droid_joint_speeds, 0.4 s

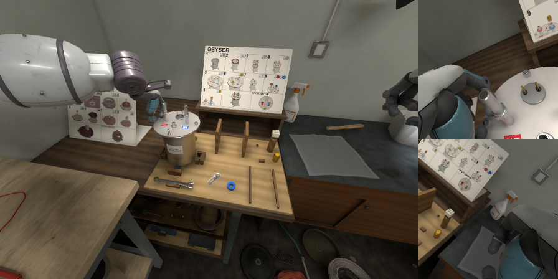R joints 142 80 -93 119 -94 73 -151, 638 -385 371, 0 1 -100, 98 19 0, 11, tips 24 36 133, 26 80 136, 9 54 93. L joints 143 63 -116 116 61 -71 79, 735 333 226, 1 0 -100, -94 -35 0, 0, tips 13 -43 134, 38 -70 136, 9 -56 87. Torso joints 420. Base. Head 11 40. Camera 226 16 583, 76 14 -64, 19 -98 0

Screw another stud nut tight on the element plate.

[0.00, 0.00, 0.00, 0.00, 0.00, 0.00, 0.00, 0.91, 0.000, 0.000, 0.000, 0.000, 0.000, 0.000, 0.000, 0.000, 0.000, 0.00, 0.00, 0.00, 0.00, 0.00, 0.00, 0.00, 0.96, 0.029, 0.001, -0.002, -0.022, -0.003, -0.001, 0.000, 0.000, 0.000, 0.000, 0.000, 0.000, 0.000, 0.00, 0.00]
